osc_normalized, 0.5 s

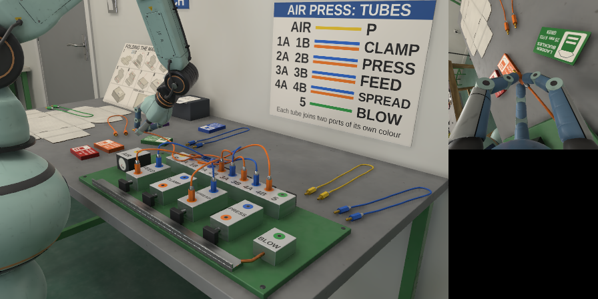R 435 72 57, 4 71 -70, -2 -70 -71, 10, tips 0 -17 147, 11 0 145, -11 1 144. Base. Camera -382 -778 406, 78 52 -34, 55 -83 0

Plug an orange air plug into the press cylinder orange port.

[-0.107, -0.201, 0.545, -0.157, -0.417, 0.184, 1.00, 0.000, 0.000, 0.000, 0.000, 0.000, 0.000, 0.000, 0.000, 0.000, 0.000, 0.000, 0.000]
